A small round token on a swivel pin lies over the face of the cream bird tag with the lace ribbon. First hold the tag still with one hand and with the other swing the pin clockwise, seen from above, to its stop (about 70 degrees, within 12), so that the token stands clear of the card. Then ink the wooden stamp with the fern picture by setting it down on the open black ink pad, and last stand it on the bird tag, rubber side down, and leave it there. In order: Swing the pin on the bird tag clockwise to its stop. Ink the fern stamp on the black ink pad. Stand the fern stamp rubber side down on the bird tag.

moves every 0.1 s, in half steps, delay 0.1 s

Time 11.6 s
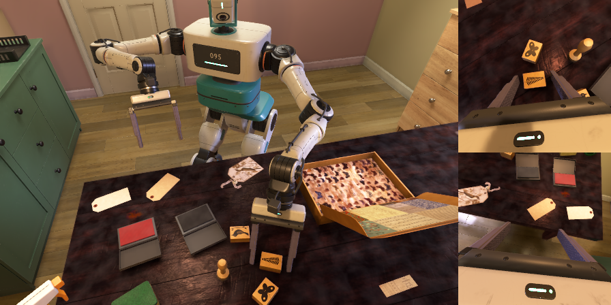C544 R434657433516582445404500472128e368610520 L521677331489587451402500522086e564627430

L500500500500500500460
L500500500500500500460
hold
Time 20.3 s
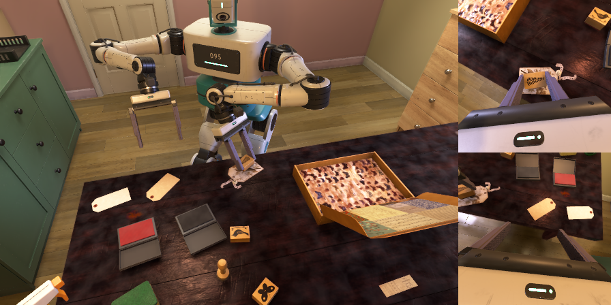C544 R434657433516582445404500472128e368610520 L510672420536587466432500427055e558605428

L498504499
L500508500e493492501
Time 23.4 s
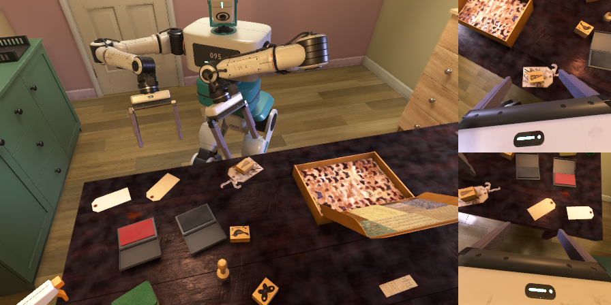C544 R433656433516582445404500472128e368610520 L505655424536587466432500427128e553577437

hold
hold
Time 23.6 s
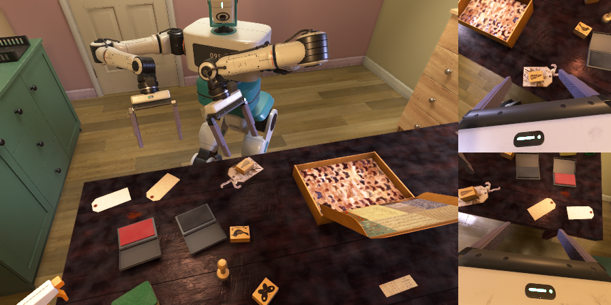C544 R434657433516582445404500472128e368610520 L505653424536587466432500427128e553576437

hold
hold
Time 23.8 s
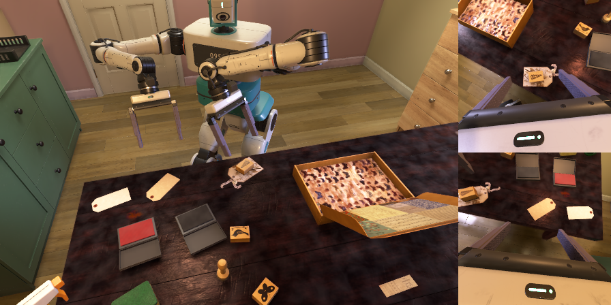C544 R434657433516582445404500472128e368610520 L505653424536587466432500427128e553576437

hold
hold
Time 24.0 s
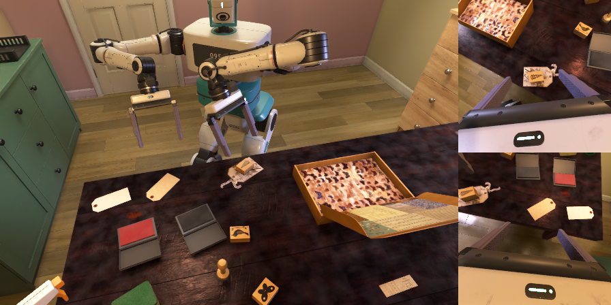C544 R434657433516582445404500472128e368610520 L505653424536587466432500427128e553576437

hold
hold
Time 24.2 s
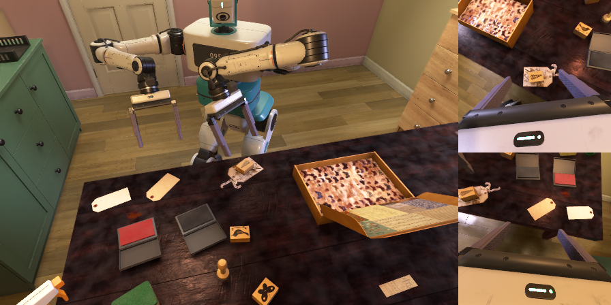C544 R433657433516582445404500472128e368610520 L505653424536587466432500427128e553576437

hold
hold
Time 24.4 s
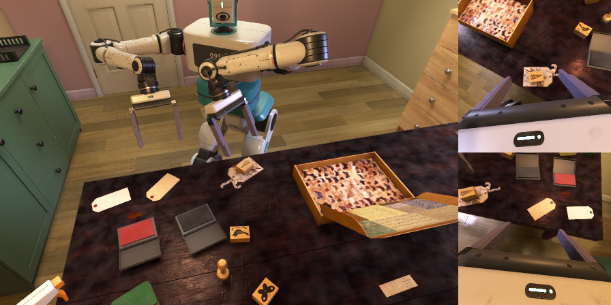C544 R433657433516582445404500472128e368610520 L505653424536587466432500427128e553576437

done
